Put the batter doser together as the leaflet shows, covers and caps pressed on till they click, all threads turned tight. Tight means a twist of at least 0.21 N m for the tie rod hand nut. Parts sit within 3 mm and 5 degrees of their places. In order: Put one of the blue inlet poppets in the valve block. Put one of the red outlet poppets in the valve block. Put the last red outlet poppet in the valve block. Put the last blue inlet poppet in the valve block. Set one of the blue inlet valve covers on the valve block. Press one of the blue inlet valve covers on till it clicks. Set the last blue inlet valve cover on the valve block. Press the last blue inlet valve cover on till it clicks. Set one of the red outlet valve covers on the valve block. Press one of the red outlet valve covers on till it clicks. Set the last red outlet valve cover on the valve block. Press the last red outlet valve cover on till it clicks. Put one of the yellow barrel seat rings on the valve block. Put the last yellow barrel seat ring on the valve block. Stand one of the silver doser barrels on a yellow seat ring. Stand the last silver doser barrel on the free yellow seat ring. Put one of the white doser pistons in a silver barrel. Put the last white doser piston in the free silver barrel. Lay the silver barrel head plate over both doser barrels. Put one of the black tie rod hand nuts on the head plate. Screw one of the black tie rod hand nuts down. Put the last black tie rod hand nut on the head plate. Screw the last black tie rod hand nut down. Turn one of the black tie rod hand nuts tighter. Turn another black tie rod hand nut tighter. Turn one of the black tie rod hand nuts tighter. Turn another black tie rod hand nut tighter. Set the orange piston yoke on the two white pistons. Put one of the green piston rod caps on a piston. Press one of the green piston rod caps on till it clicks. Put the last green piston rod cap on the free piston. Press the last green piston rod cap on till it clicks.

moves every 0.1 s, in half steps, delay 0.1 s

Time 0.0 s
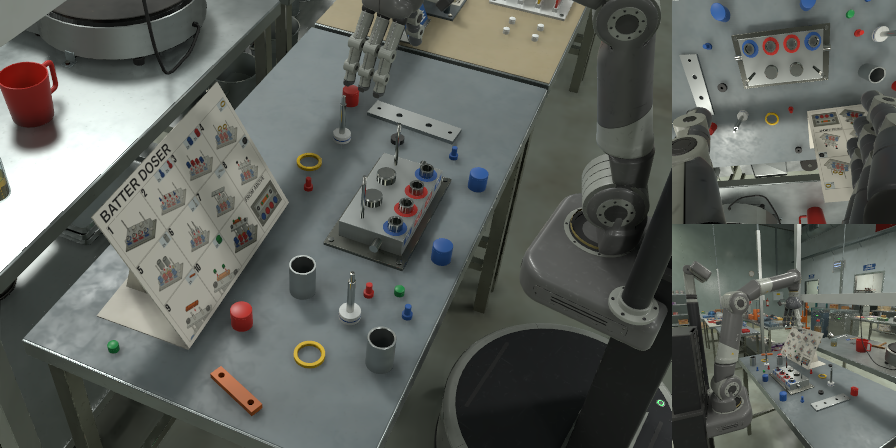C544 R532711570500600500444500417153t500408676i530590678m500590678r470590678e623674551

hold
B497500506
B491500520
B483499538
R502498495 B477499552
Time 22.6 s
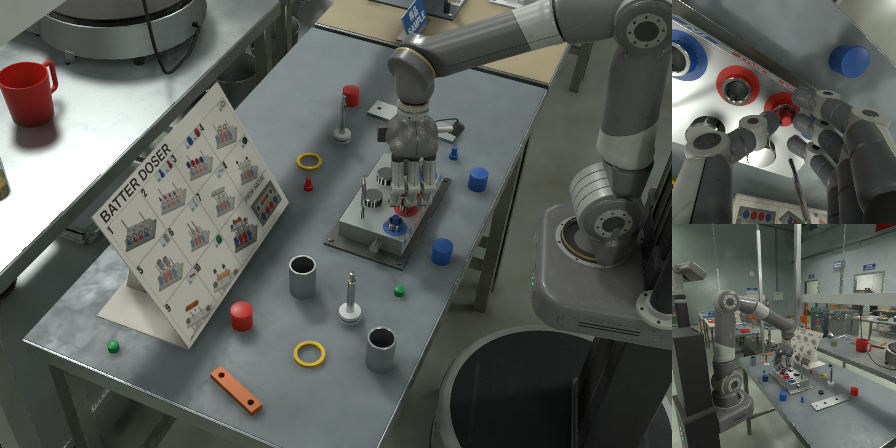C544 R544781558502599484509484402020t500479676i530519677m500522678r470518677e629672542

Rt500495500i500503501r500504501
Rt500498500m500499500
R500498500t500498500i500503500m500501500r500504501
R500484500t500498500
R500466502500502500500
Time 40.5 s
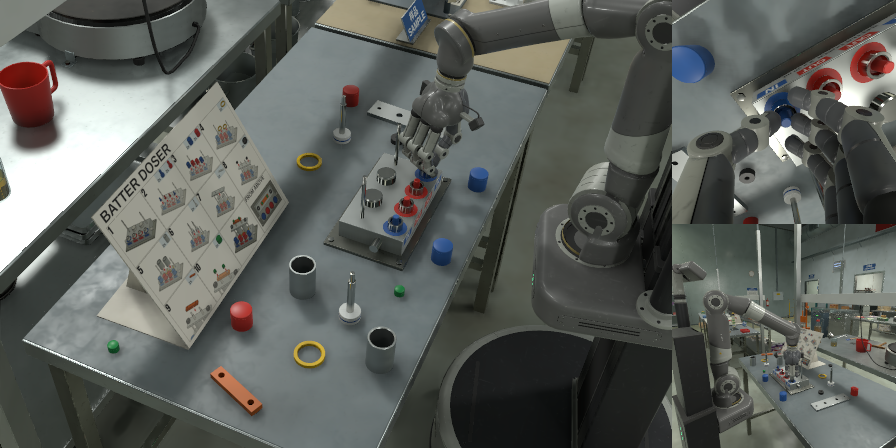C544 R558781585488599491419485443009t500485675i530512678m500517678r470512677e639672539

Rt500499500i500501501m500501500r500501500
Rt500497500i500503501m500502500r500503500
Rt500496500i500505500m500503500r500505500
Rt500494500i500506500m500504500r500506500
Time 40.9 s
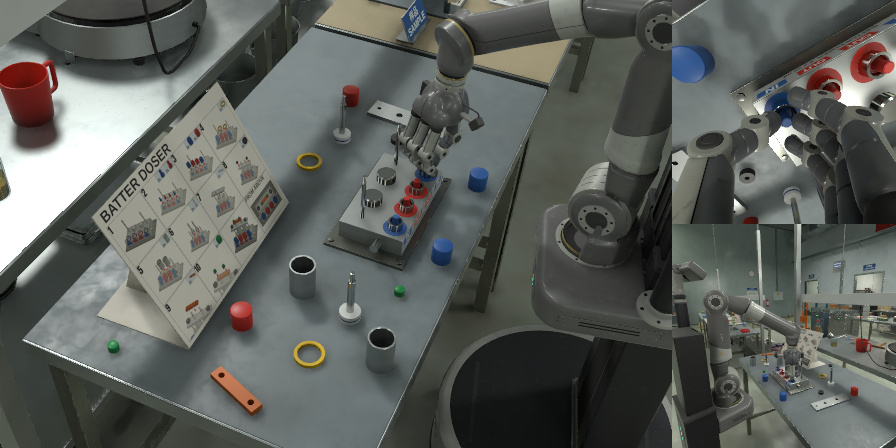C544 R558781585488599491419485443012t500484675i530513678m500519679r470513677e639672539

Rt500492501i500508500m500505500r500507501
Rt500493500m500501499
Rt500496500
Rm500499500
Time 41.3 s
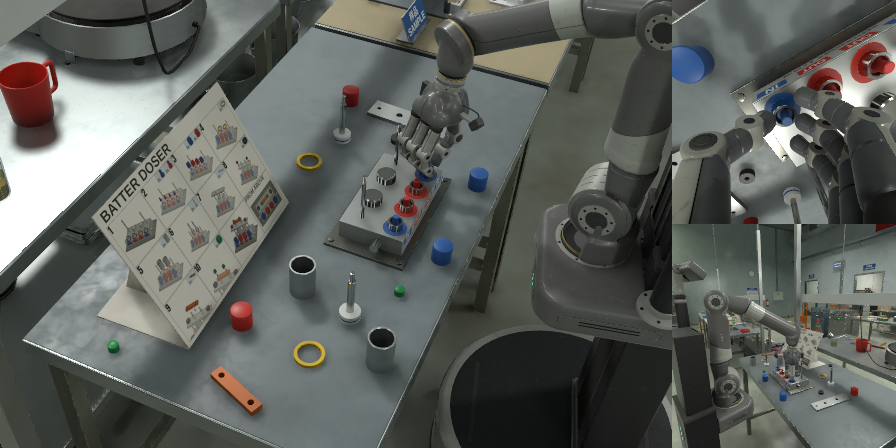C544 R558781584488599491419485443023t500477676i530521678m500522678r470520678e639672539

R500498500r500501500
R500486500
R502474500500498500500t500496500i500505500m500504500r500505500
R514468501502494498500t500487500i500513500m500513500r500513500
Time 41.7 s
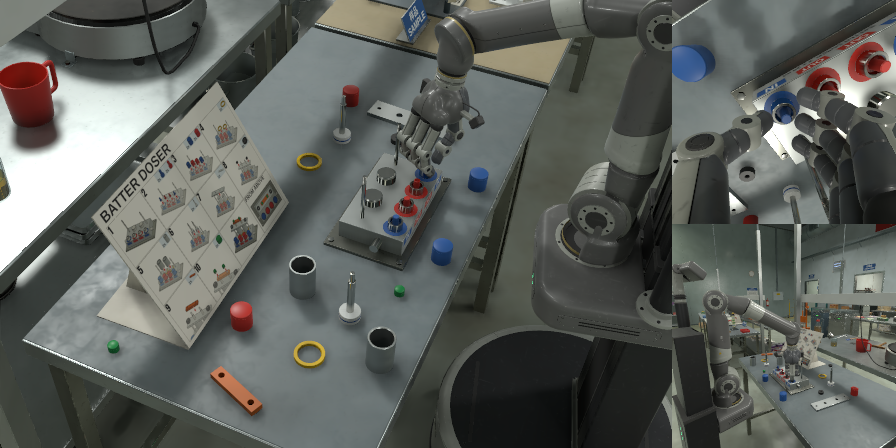C544 R558778584488599491419485443024t500476676i530522678m500522678r470522678e641672538

R530468507502488498500t500485500i500515500m500515500r500516500
R554482510502476496500i500512500
R575498513504464496500
R583512516506458496500
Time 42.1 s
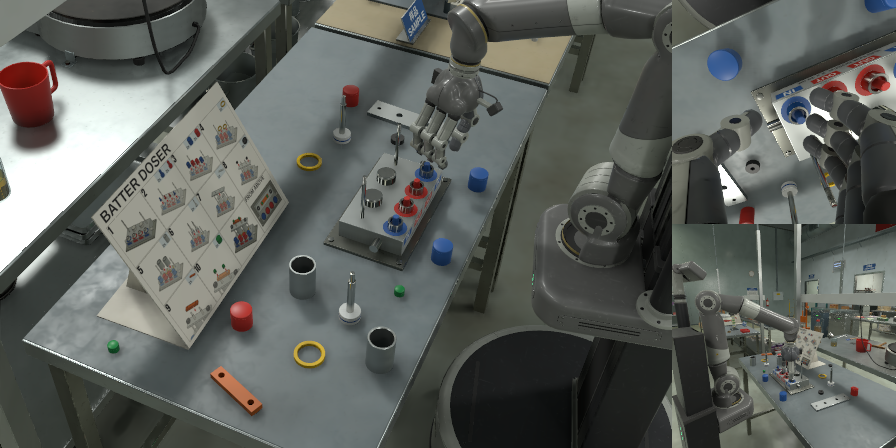C544 R569774586492599491431488429052t500462676i530537678m500537678r470537678e648672534

R585522516508456494500e525504473
R571534513506462494500e507504470
R550542508506470496500e493502478
R530540505504480496500e490500492
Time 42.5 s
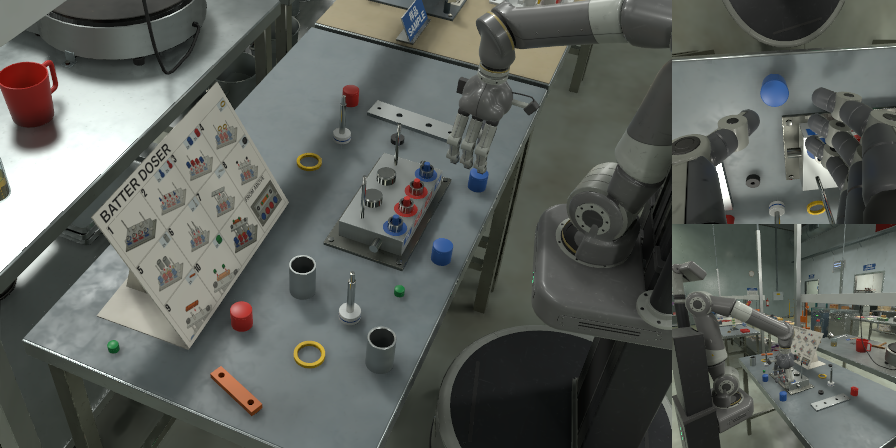C544 R585781589496600494454493412053t500461676i530537678m500537678r470538678e651673529

R514532501502490498500
R504518502502496498500
hold
R500500500500500500500
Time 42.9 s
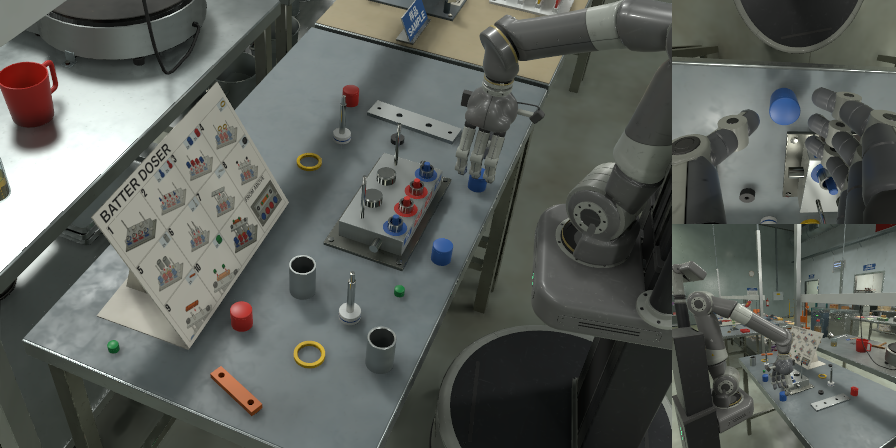C544 R587786590498600495458495409053t500461676i530537678m500537678r470538678e650673529

hold
hold
R498514498
R498528498
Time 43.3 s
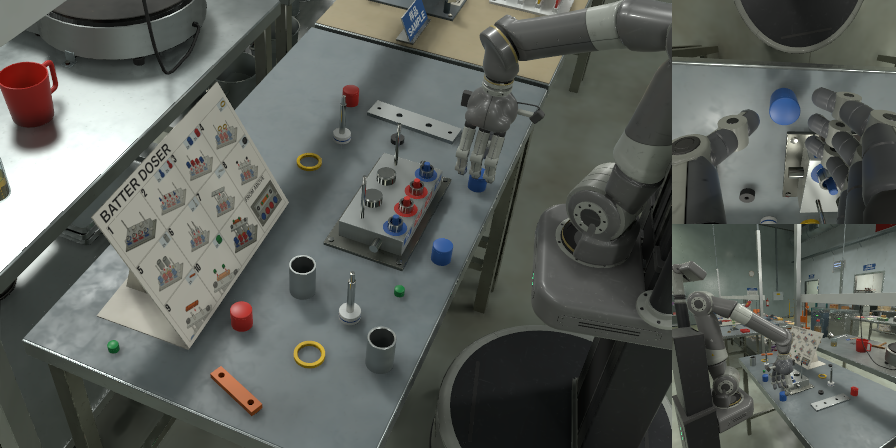C544 R587787589498600495458495409053t500461676i530537678m500537678r470538678e649673530

R500530500
R500526500
R500520500
R500516500
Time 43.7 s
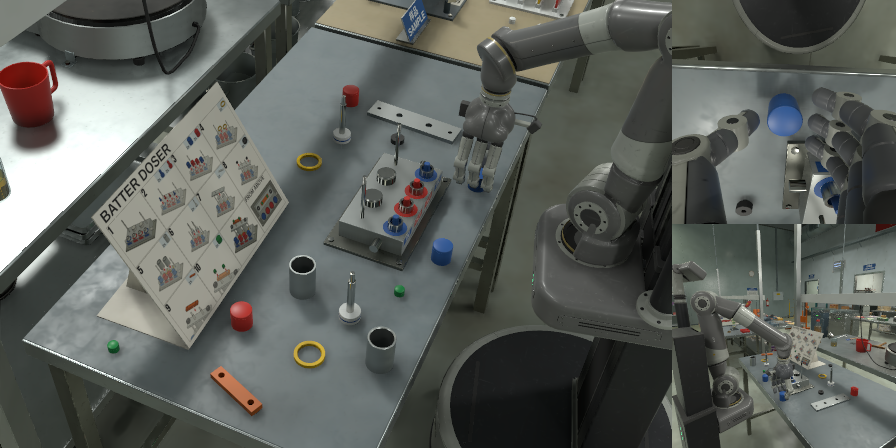C544 R586793589498600495458495409053t500461676i530537678m500537678r470538678e647672532

hold
R500502500
Rt500504500i500496500m500495500r500495500
Rt500511500i500488500m500488500r500488500
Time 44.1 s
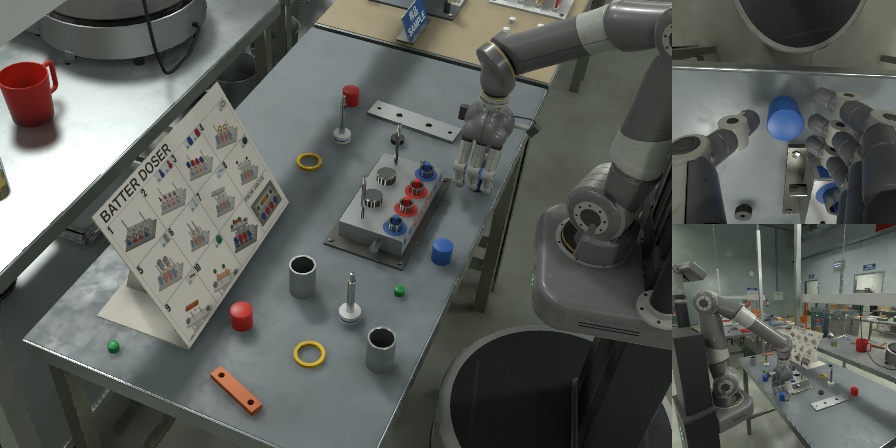C544 R586794590498600495458495409053t500461676i530537678m500537678r470537678e646672533

Rt500503500i500498500m500498500r500498500
Rt500502500i500498500m500497500r500498500
Rt500504501i500495500m500496500r500495500
Rt500504501i500494500r500494500
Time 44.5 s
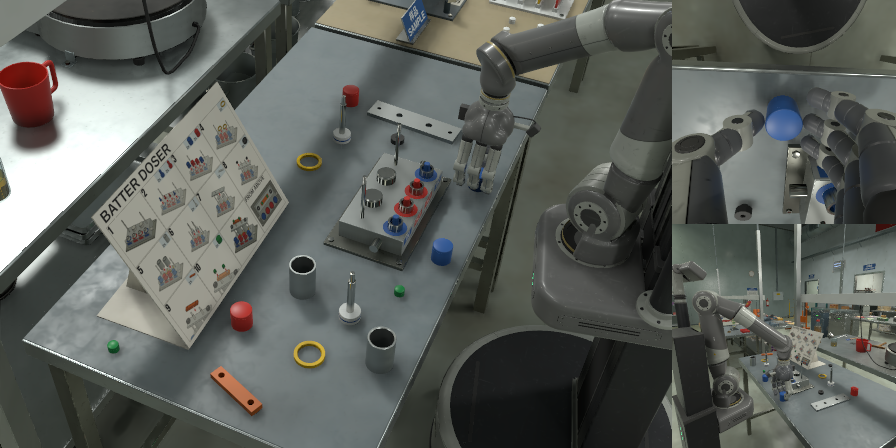C544 R586794590498600495458495409041t500466676i530532678m500531678r470531678e646672533

Rt500505500r500494500
Rt500502499i500500499m500498499r500499499
Rt500505498i500499499m500496498r500499499
Rt500508497i500497499m500494498r500498499
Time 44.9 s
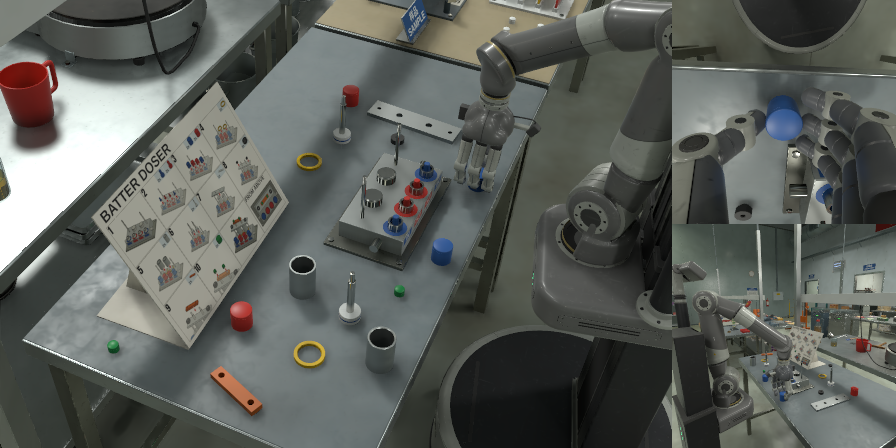C544 R586794590498600495458495409037t500469676i530527678m500529678r470526678e646672533

Rt500509497r500497499
Rt500509497i500496499m500492498r500496499
Rt500508498m500491498
hold
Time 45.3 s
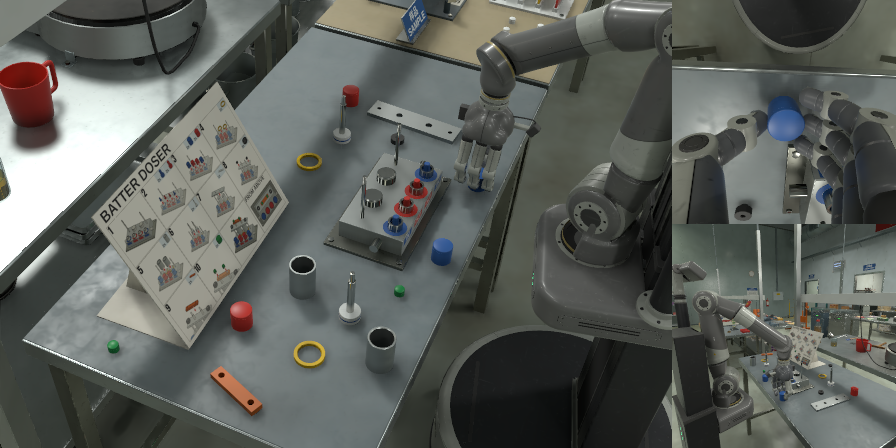C544 R586794590498600495458495409035t500472675i530523677m500530679r470522677e646672533

Rm500490498
R500498500
R500486500
R498468500500502500500
R488450499500506500500
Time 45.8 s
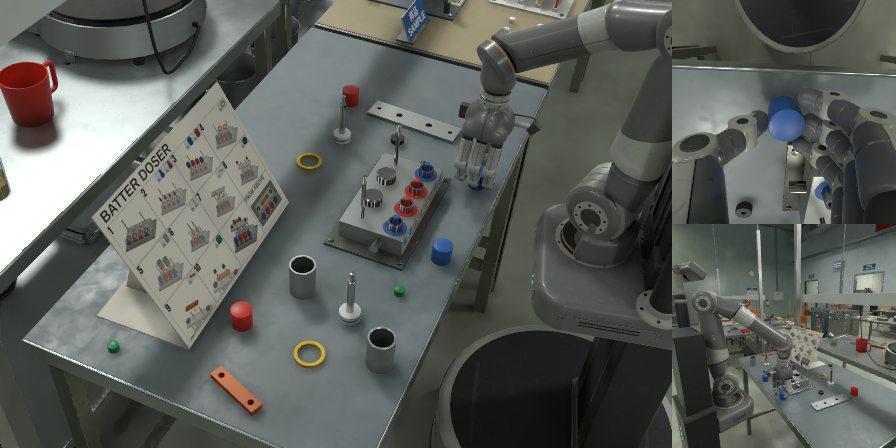C544 R586789589498600495457495410035t500472675i530523677m500530679r470522677e648673531

R476436495498510500500
R456430494498514500500
R438432491498518500500
R425442487496520502500
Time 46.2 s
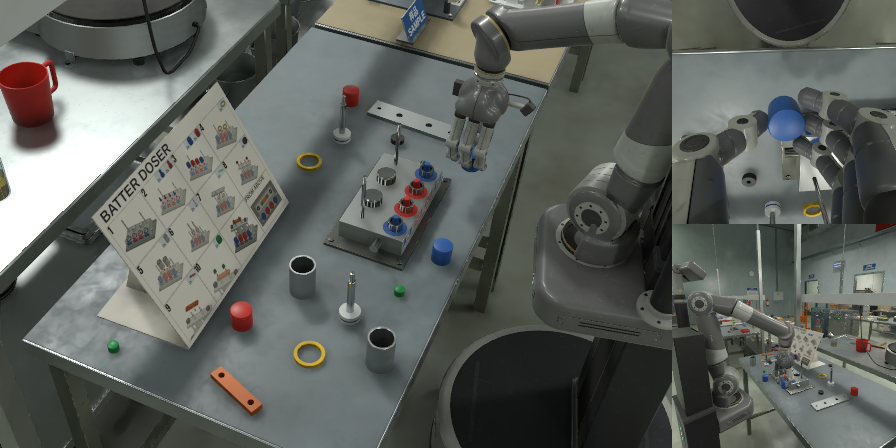C544 R577776588497600495448494415035t500472675i530523677m500530679r470522677e649673530

R419454486496520502500
R421472487496516502500
R429492489498512502500i500499500m500488497
R456510492498508502500
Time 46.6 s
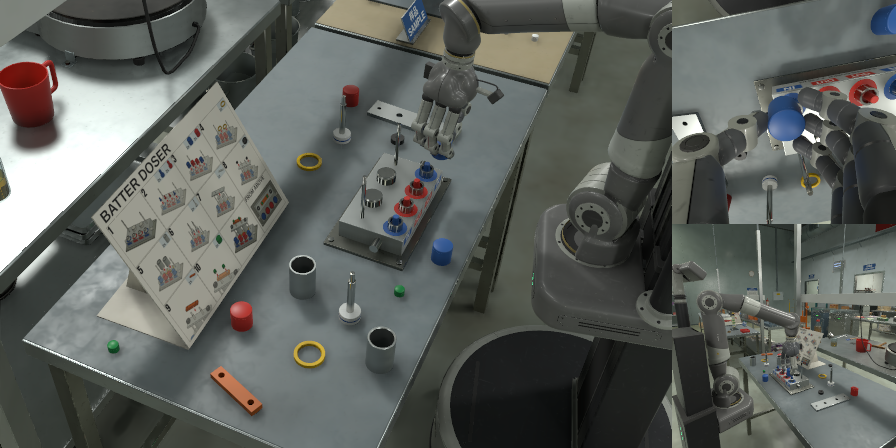C544 R560769585495600493438492422035t500472675i530523677m500530679r470522677e641672536

R480522497
R496518500500502502500
R500506500
hold
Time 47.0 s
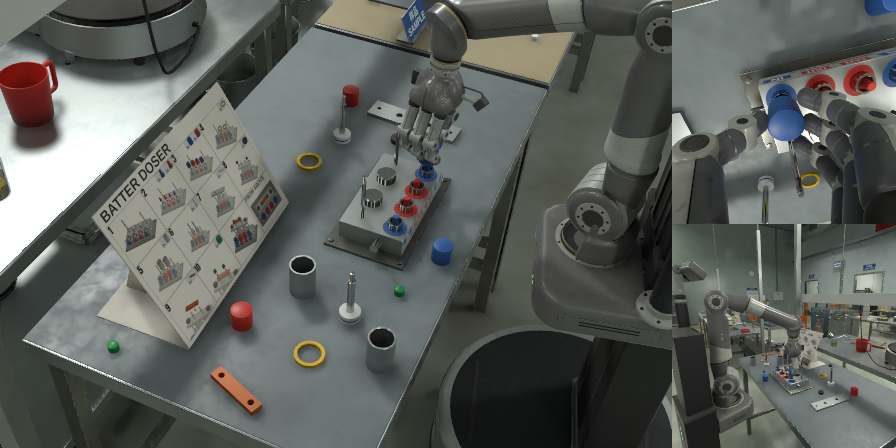C544 R557772584494600493436491424035t500472675i530522676m500530679r470522677e639672537

hold
R500504500
R500508500500500502500
R500512500
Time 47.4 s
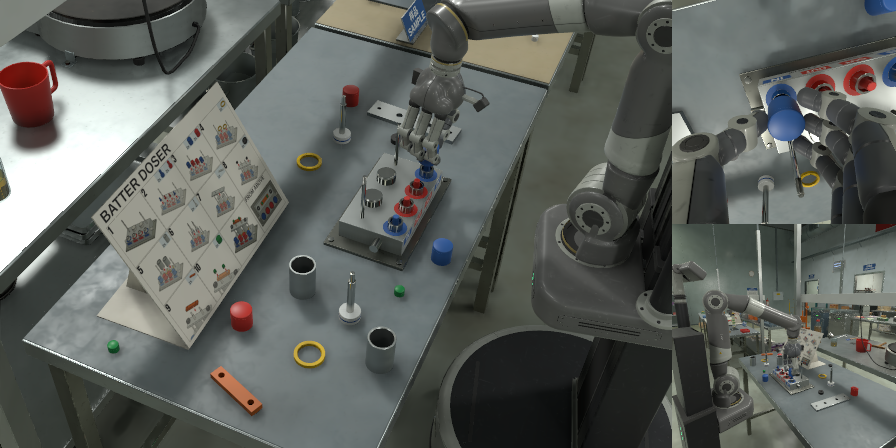C544 R557773584494600493436491424035t500472675i530522676m500530679r470522677e639672537

R502516500
R502518500
R500516500
R500514500
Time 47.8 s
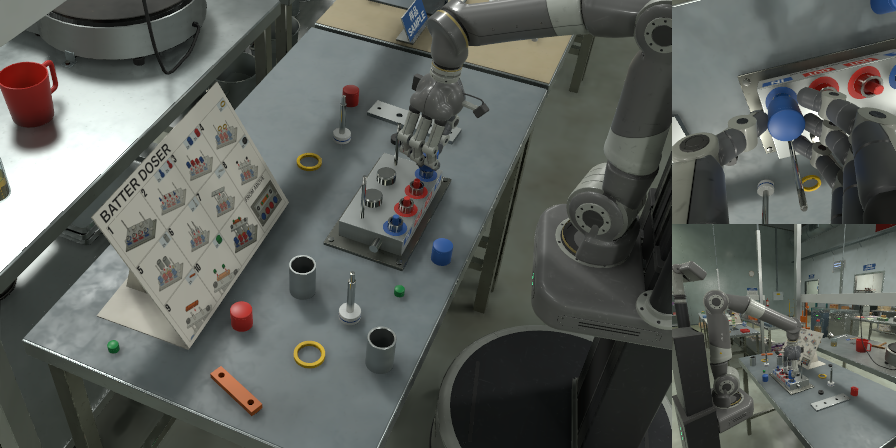C544 R557777584493600493436490424035t500472675i530522676m500530679r470522677e638672538

R500514500
R500514500
R500514500
R500512500
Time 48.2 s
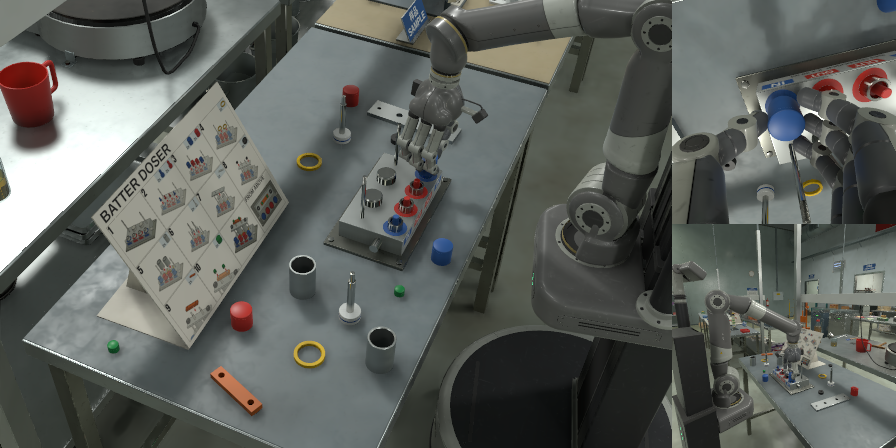C544 R557780584494600493436491424035t500472675i530522676m500530679r470522677e637672539

R500510500
hold
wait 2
R500500500t500503499m500494498
Rt500501500m500499500
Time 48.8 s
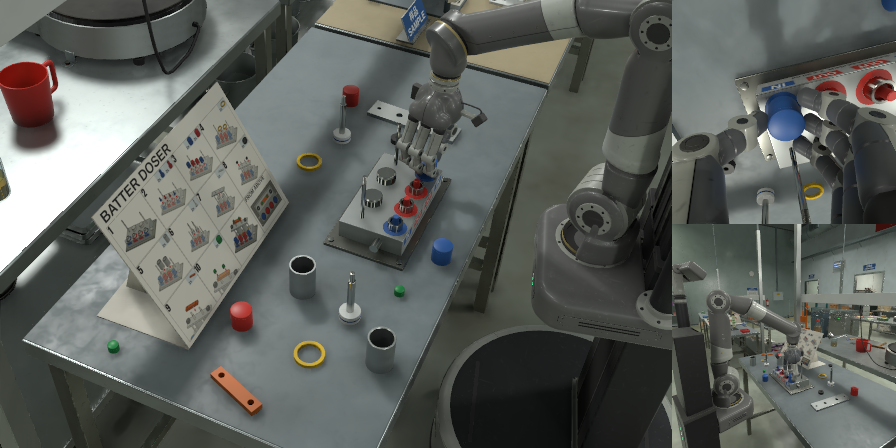C544 R557781584493600493436491424037t500471675i530522676m500531679r470522677e637672539

Rt500498500i500502500m500502500r500502500
Rt500497500i500503500m500503500r500503500
Rt500496500i500505500m500504500r500505500
Rt500493500i500510500m500506499r500510500
Ri500510501m500503499r500509501
Rr500508501
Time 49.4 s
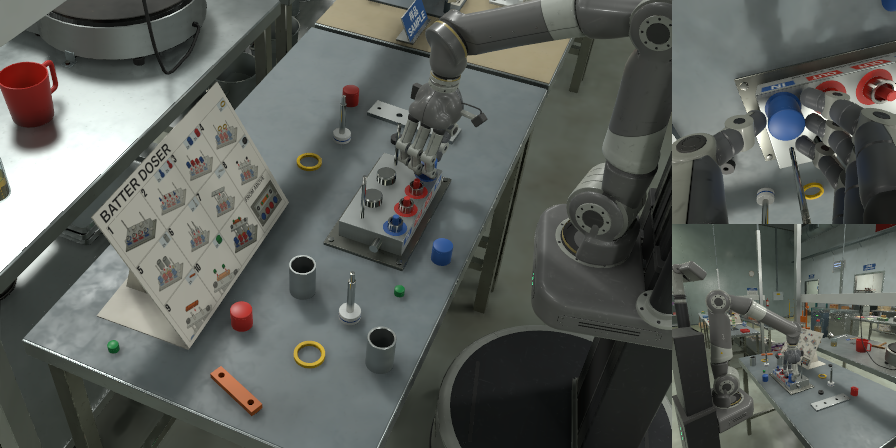C544 R557781584493600493436491424046t500466675i530529677m500536679r470529677e637672539

Ri500505501
Rt500498501
R500490500
R500472500
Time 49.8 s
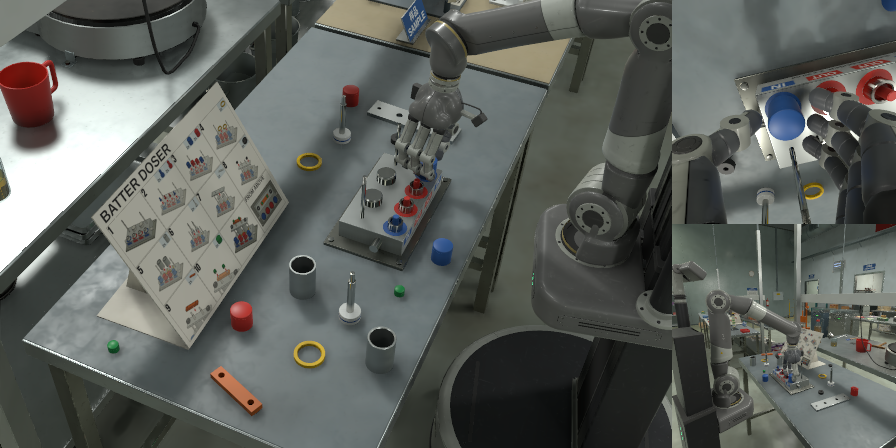C544 R557781584493600493436491424050t500463676i530535678m500536678r470534678e637672539

R496462496
R489464486
R479478475
R468492463
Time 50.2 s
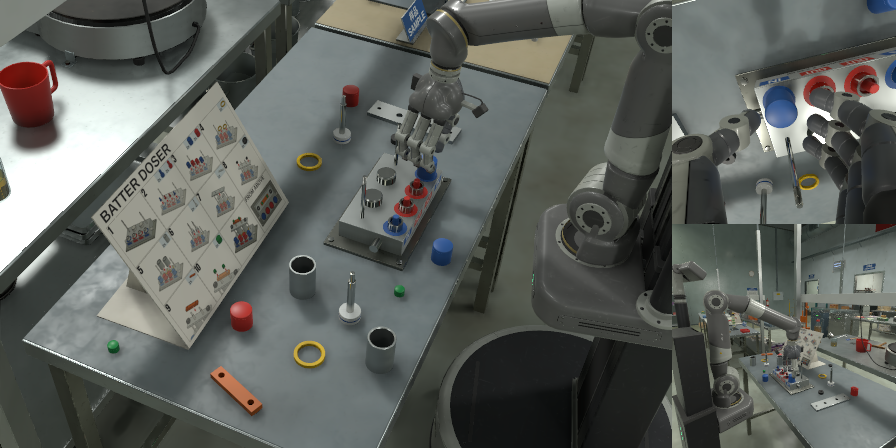C544 R556773582493600493436491424051t500462676i530535678m500536678r470535678e639672537

R470504465
R485510483
R498514496
R500522500
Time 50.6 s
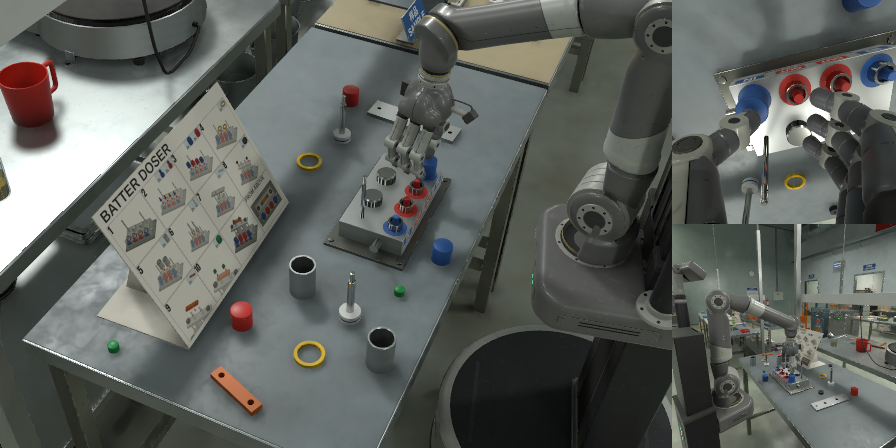C544 R551774577494600494436491424051t500462676i530535678m500536678r470535678e637672538

R500532498
R500538498
R500540498
R498538496
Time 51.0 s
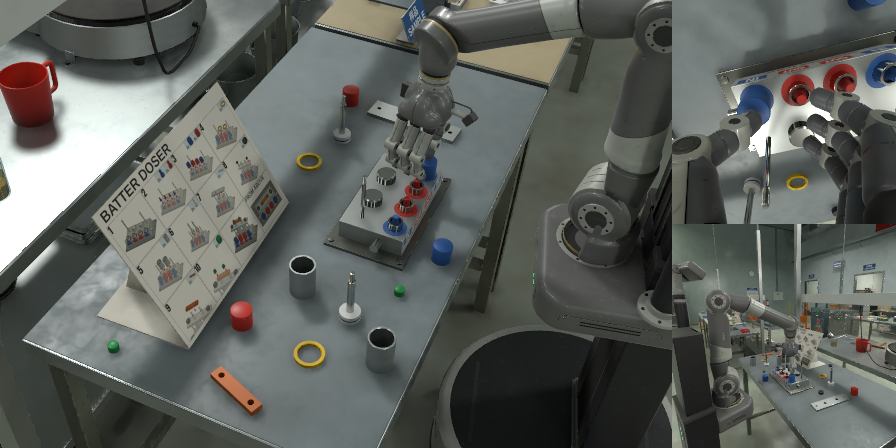C544 R551775578495600497436494424048t500465674i530535678m500536678r470535678e637671538

Rt500496503
hold
Rt500495504
R498530496
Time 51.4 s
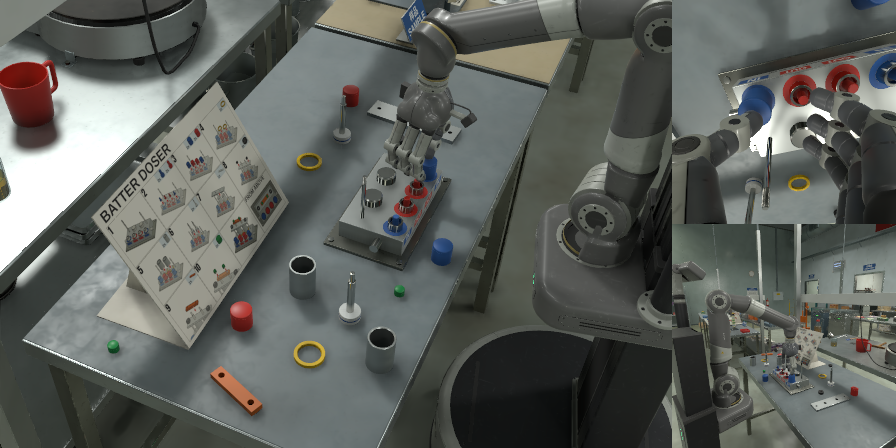C544 R551775577496600497435496424048t500465674i530535678m500536678r470535678e636672538

R498516496t500494504
R500506498t500494504
R500496500
R502494500
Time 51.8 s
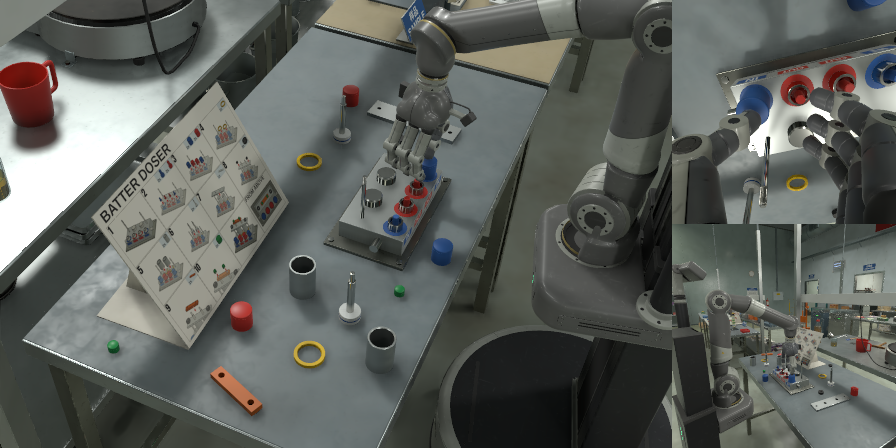C544 R551774577495600495436493423052t500461677i530535678m500536678r470535678e637672538

R502496502
Rt500501500
Rt500503498
Re504498510
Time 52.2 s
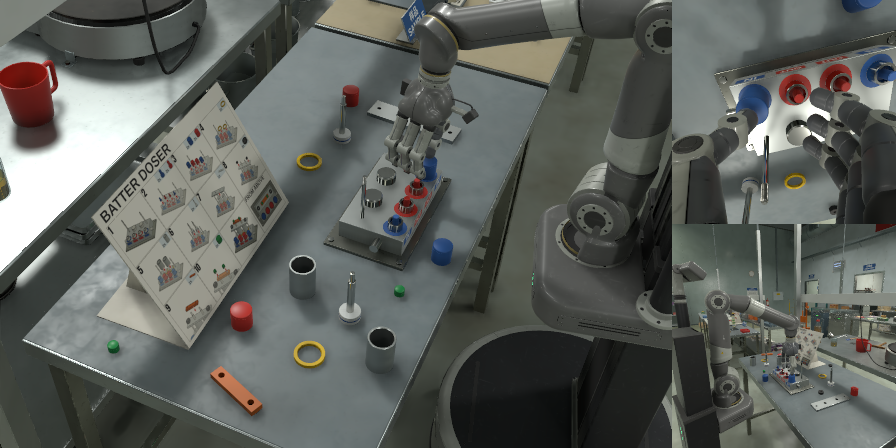C544 R551774577494600493436491424053t500460678i530535678m500536678r470535678e638672538

Rt500503498
hold
R500500500e502500510
Re505500512
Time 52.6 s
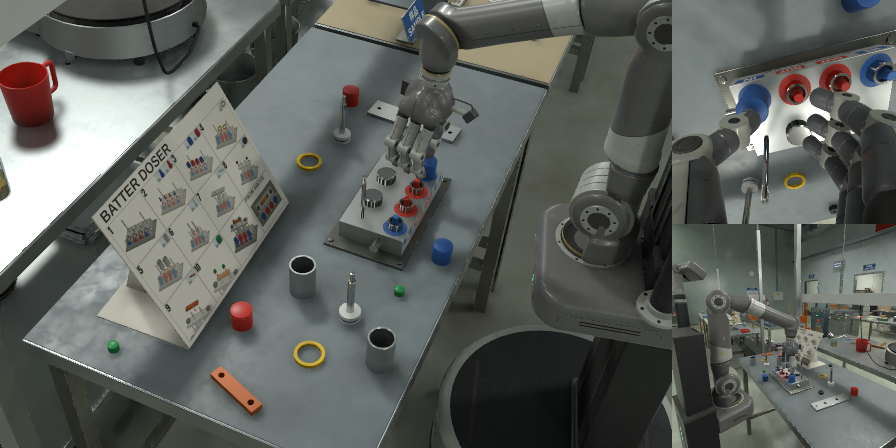C544 R551774577493600493436490424051t500462676i530535678m500536678r470535678e639671540

hold
R500496498t500498500i500502500m500502500r500503500
R502484494
R505478482500498500500t500498500e520502501
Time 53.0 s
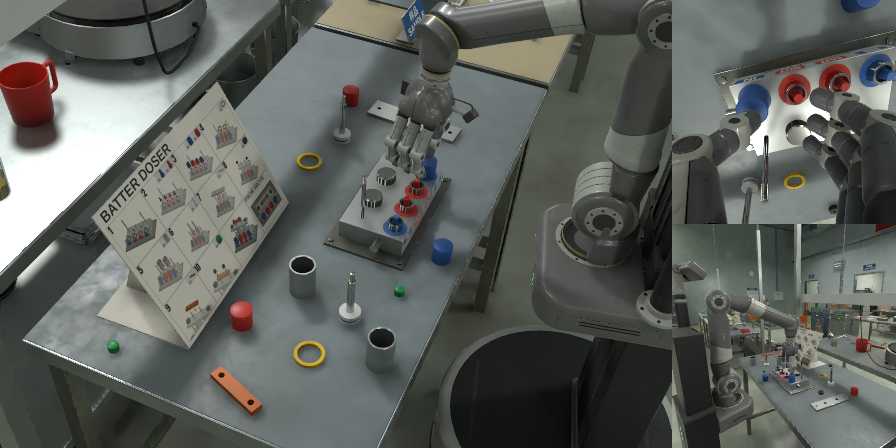C544 R551773577493600493436491424052t500462676i530536678m500537678r470536678e640671540

R510488454500494498500
R517504427502490498500
R522518411502488498500
R524526405502486498500
